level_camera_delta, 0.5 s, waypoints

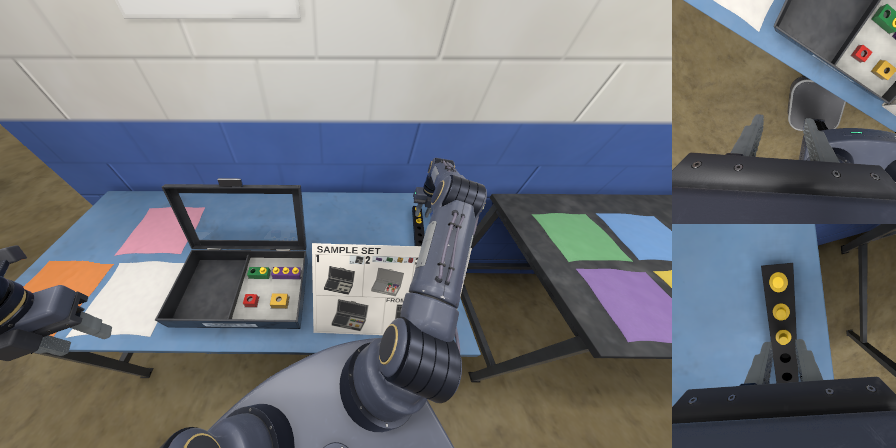R 363 683 654, -1 100 0, 99 1 -16, 28. L -434 418 104, 0 100 0, 91 0 42, 50. Base. Head -24 49. Camera 750, 0 75 66, 100 0 0

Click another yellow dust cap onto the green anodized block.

R498534499500500500499 L500500500 B500500500
